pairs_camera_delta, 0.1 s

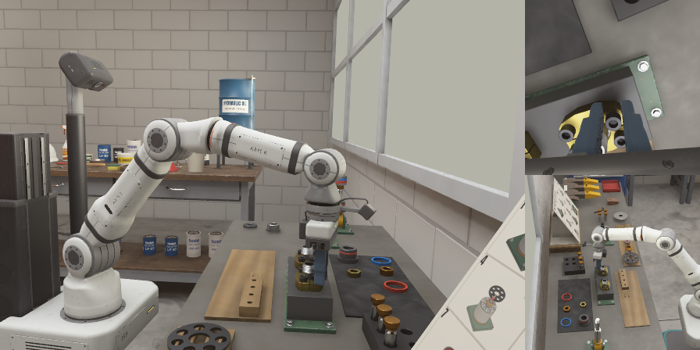R 119 206 823, -2 99 13, -31 12 -94, 19. Base. Camera 397, 2 -99 -13

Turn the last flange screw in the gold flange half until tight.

position x=-2 y=+0 z=-3 rotation rx=-0.5 ry=+22.4 rz=+2.9 grip=-7 | base forward=+0 left=+0 turn_left=+0.0
